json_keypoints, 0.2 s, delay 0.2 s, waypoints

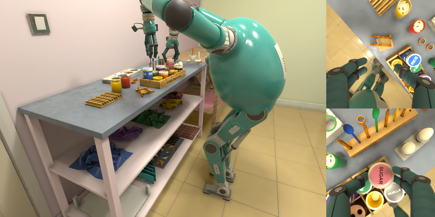R 441 -1 953, 28 -21 -94, -55 -84 3, 48, tips 0 -33 145, 12 33 147, -12 32 147. L 370 359 1042, 0 0 -100, 75 -66 0, 61, tips 0 40 145, 12 -38 147, -12 -38 147. Base. Camera -127 1149 1167, 44 -80 -41, -88 -47 -3
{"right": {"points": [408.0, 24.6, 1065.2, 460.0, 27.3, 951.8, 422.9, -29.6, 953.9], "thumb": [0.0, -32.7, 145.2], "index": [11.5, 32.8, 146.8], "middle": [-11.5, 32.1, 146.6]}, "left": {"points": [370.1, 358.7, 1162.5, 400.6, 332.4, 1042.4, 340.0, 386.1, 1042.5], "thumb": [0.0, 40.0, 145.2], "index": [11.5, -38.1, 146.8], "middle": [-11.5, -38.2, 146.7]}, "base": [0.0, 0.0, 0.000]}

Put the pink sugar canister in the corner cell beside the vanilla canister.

{"right": {"points": [406.6, 23.5, 1054.4, 458.3, 24.6, 941.8, 424.8, -26.9, 942.7], "thumb": [0.0, -33.7, 145.2], "index": [11.5, 31.8, 146.8], "middle": [-11.5, 31.1, 146.5]}, "left": {"points": [370.7, 358.0, 1162.6, 400.6, 332.2, 1042.2, 339.6, 386.3, 1043.0], "thumb": [0.0, 40.5, 145.8], "index": [11.5, -38.2, 146.8], "middle": [-11.5, -38.2, 146.8]}, "base": [0.3, 0.3, 0.000]}
